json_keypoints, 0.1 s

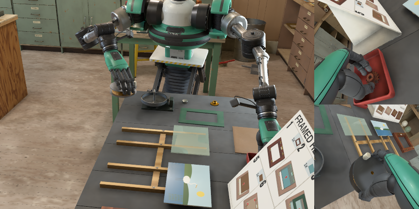R 571 -96 132, -2 -2 -100, 64 77 -3, 92, tips 9 19 127, 21 126 111, 3 126 114, -13 123 111, -29 118 91. L 749 453 25, 13 4 -99, -93 -33 -13, 23, tips 14 -28 124, 23 -67 126, 6 -65 125, -10 -42 58, -22 -41 53. Base. Camera 1649 354 644, -86 -24 -45, -28 96 3
{"right": {"points": [573.6, -93.1, 252.3, 535.6, -138.9, 134.1, 606.7, -52.6, 130.7], "thumb": [8.7, 19.4, 126.5], "index": [21.5, 126.2, 111.4], "middle": [3.3, 126.4, 114.0], "ring": [-12.6, 122.8, 111.5], "little": [-28.9, 118.2, 91.0]}, "left": {"points": [734.3, 448.8, 144.1, 729.1, 445.9, 22.3, 769.7, 460.3, 27.9], "thumb": [14.1, -27.6, 124.0], "index": [23.3, -66.7, 125.6], "middle": [6.0, -65.3, 125.1], "ring": [-9.9, -41.7, 57.7], "little": [-22.1, -40.7, 52.7]}, "base": [0.0, 0.0, 0.000]}

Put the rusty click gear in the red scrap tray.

{"right": {"points": [573.4, -93.1, 252.8, 540.2, -133.2, 134.2, 601.9, -58.4, 131.4], "thumb": [9.9, 35.3, 125.3], "index": [20.7, 120.1, 114.9], "middle": [4.1, 121.8, 115.9], "ring": [-12.6, 121.9, 111.3]}, "left": {"points": [734.2, 448.8, 144.1, 728.2, 445.7, 22.2, 770.5, 460.6, 28.1], "thumb": [14.9, -26.8, 124.0], "index": [23.3, -67.6, 125.6], "middle": [6.0, -66.4, 125.1], "ring": [-9.9, -40.7, 63.7], "little": [-21.1, -39.7, 55.7]}}
